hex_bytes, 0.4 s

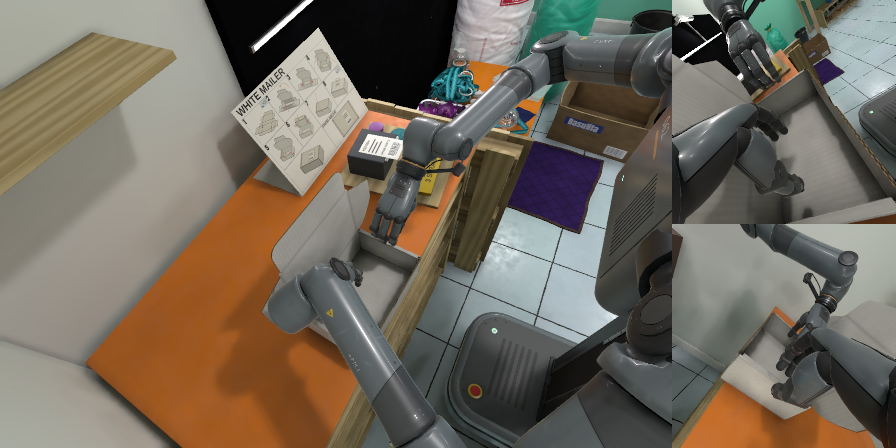R 36 676 435, -18 97 -17, -53 -24 -81, 20, tips 17 29 124, 25 65 125, 6 65 124, -14 65 121. L -81 706 302, 0 100 1, -41 0 -91, 69, tips 17 -4 123, 27 -89 125, 6 -90 124, -16 -90 121. Camera 1641, -12 81 57, 99 14 0

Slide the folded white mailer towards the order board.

81C79790E800800800CD080080080080080080080080080080080080082E9AF65E8858188D891A8007448017F28BB8008008B480080D8C1801
